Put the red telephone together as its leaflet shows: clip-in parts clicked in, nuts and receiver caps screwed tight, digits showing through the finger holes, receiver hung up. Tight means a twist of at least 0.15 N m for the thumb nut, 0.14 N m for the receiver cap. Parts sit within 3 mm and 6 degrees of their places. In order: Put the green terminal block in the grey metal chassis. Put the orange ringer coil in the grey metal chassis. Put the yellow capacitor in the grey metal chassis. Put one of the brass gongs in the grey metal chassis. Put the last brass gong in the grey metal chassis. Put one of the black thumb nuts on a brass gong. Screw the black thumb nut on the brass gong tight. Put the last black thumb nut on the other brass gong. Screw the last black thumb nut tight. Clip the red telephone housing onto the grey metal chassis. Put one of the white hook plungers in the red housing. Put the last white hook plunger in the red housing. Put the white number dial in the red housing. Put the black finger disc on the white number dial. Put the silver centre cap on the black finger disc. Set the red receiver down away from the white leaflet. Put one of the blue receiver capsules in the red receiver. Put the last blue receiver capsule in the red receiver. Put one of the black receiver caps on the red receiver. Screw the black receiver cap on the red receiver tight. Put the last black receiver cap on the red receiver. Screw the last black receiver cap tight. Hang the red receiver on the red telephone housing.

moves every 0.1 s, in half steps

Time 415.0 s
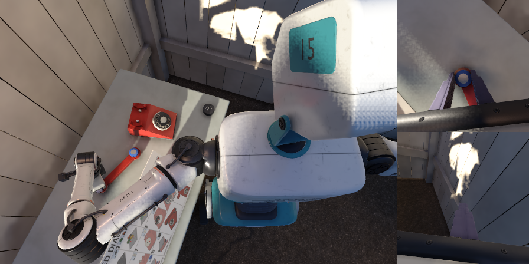C569 R666736413454549574575475562000e688683291 L392751289475596484445500584037e436644244

L500514500
L500510500
hold
L500504500
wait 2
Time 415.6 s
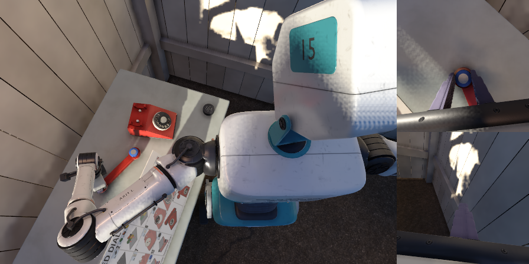C569 R666736413454549574575475562000e688683291 L392753289475595484445500584037e435645245

L500510498
L500514498
L498518498
L498522498500500498500
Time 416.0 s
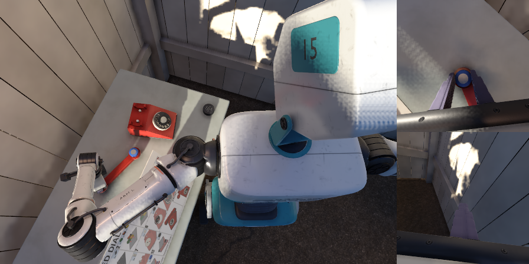C569 R667736413454549574575475562000e688683291 L392753289474595484445499584037e435645245

L498524498
hold
hold
hold
L500512498
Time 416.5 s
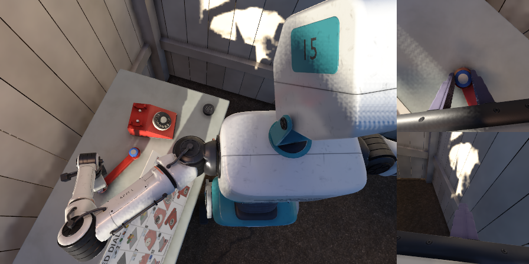C569 R667736413454549574575475562000e688683291 L392754289474595484445499584038e435645246

L502506498e503506496
L502502498
L502500498
hold
